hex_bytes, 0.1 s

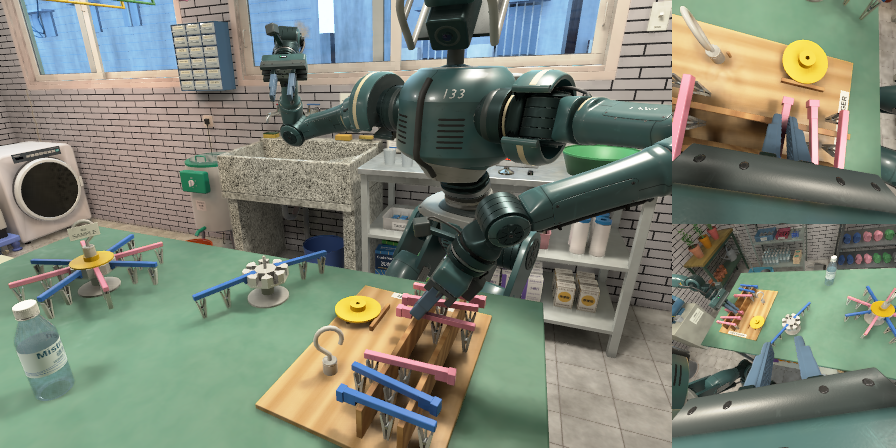R -133 71 1022, -4 61 -79, -100 0 5, 30. L 126 391 586, -47 85 26, 48 0 88, 9. Base. Camera 462, -1 37 93, 100 4 0

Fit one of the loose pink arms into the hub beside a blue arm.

800800800800800800B9383A7F9792800800800FFF800800800
